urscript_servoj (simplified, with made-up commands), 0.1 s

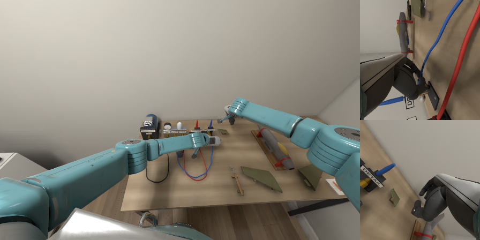R joints 80 17 -96 59 40 -54 44, 663 -164 153, 13 -32 -94, 97 23 6, 8, tips 18 31 106, 18 63 108, 6 44 74. L joints 54 -1 -81 48 23 -15 -20, 587 -78 42, 70 4 -71, -11 99 -6, 0, tips 22 -38 105, 20 -54 107, 6 -44 63. Torso joints 430. Base. Head 12 44. Camera 111 17 640, 70 15 -69, 21 -98 0
right: servoj([1.3877, 0.2998, -1.6733, 1.0290, 0.6988, -0.9390, 0.7662])
right: rq_move(235)
right: set_thumb([0.018, 0.031, 0.106])
right: set_index([0.018, 0.063, 0.108])
right: set_middle([0.006, 0.044, 0.074])
left: servoj([0.9364, -0.0156, -1.4170, 0.8299, 0.4026, -0.2705, -0.3544])
left: rq_move(255)
left: set_thumb([0.022, -0.038, 0.105])
left: set_index([0.020, -0.054, 0.107])
left: set_middle([0.006, -0.044, 0.063])
set_torso([0.430])
set_base([0.000, 0.000, 0.0000])
set_head([0.2104, 0.7695])

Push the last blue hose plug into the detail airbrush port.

right: servoj([1.3858, 0.2896, -1.6729, 1.0092, 0.7042, -0.9328, 0.7574])
right: rq_move(236)
right: set_thumb([0.018, 0.030, 0.106])
right: set_index([0.018, 0.063, 0.107])
right: set_middle([0.006, 0.044, 0.075])
left: servoj([0.9480, -0.0170, -1.4260, 0.8056, 0.4202, -0.2588, -0.3638])
left: set_thumb([0.019, -0.052, 0.097])
left: set_index([0.022, -0.039, 0.098])
left: set_middle([0.006, -0.044, 0.064])
set_base([0.000, 0.000, 0.0001])
